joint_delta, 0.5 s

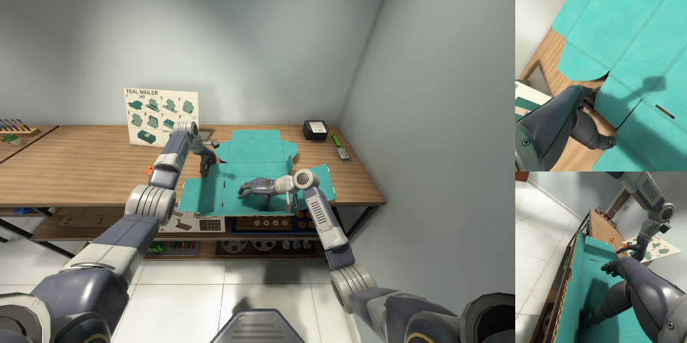R joints 10 31 -25 78 61 -75 -59, 517 17 28, 9 32 -94, 24 91 34, 96, tips 15 -10 124, 21 104 125, 4 104 125, -13 105 122, -28 103 103. L joints 9 71 -21 22 25 -76 -19, 686 231 32, -33 10 -94, -90 28 34, 72, tips 15 -3 125, 21 -90 125, 4 -90 125, -12 -91 122, -28 -93 108. Torso joints 532. Base. Head 0 45. Camera 115 1 596, 71 0 -70, 0 -100 0

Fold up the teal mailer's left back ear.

R444633459364432460547500t500500500i500501500m500501500r500500500l500499500 L489500499498498502511499t500500500i500501500m500501500r500500500l500501500 B500500500
